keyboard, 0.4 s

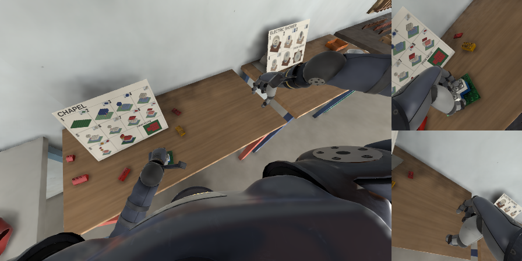R 253 388 375, -1 100 0, -30 0 96, 39, tips 15 10 125, 15 84 126, 6 43 74, -10 41 66, -21 39 60. L -151 639 194, 0 100 0, 21 0 -98, 23, tips 16 -21 124, 15 -74 126, 7 -43 74, -10 -40 65, -21 -40 59. Base. Head -17 60. Camera 706, 0 87 50, 100 0 0

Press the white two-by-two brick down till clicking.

R> x1 L> f15 s1 little 0 1 0
